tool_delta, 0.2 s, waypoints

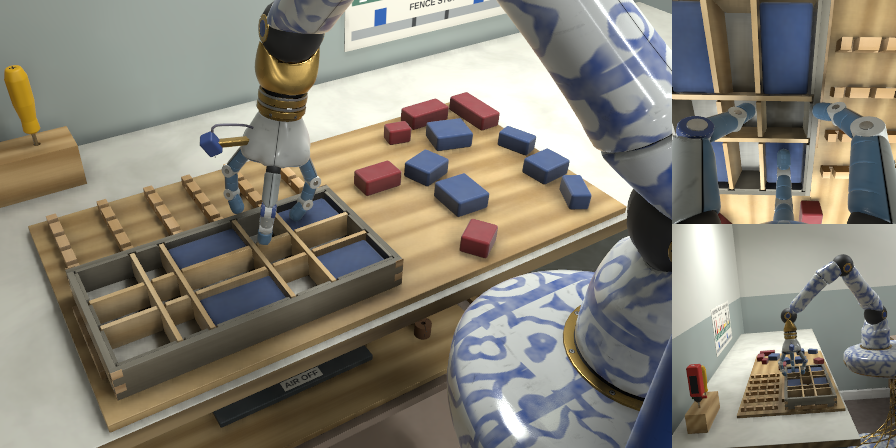R -90 559 757, -16 98 -11, -3 10 99, 73, tips 0 -45 146, 39 23 147, -38 21 146. Base. Camera 1427, 0 60 80, 100 0 0

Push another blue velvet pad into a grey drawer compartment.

R500500502500500500501t500501500i500500500m499501501 B500500500
